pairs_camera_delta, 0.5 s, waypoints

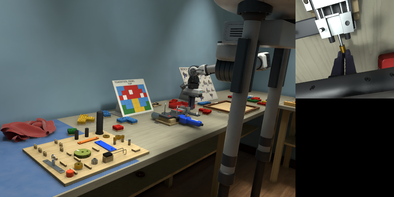R 265 55 1499, -7 98 20, -73 -19 66, 5. Base. Camera 397, 7 -98 -20

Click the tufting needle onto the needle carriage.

position x=-11 y=+1 z=-12 grip=-5 | base forward=+0 left=+0 turn_left=-0.1
